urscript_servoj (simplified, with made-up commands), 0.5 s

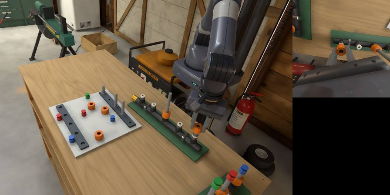R joints -40 48 71 0 61 -169, 463 339 111, -1 0 -100, 48 -88 0, 28. Torso joints 521. Base. Camera 928 588 577, -53 -60 -60, -79 60 10
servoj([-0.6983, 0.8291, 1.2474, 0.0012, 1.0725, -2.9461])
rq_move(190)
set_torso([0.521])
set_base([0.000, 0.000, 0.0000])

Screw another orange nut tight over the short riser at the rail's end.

servoj([-0.6985, 0.8250, 1.2462, 0.0004, 1.0782, -2.9454])
rq_move(255)
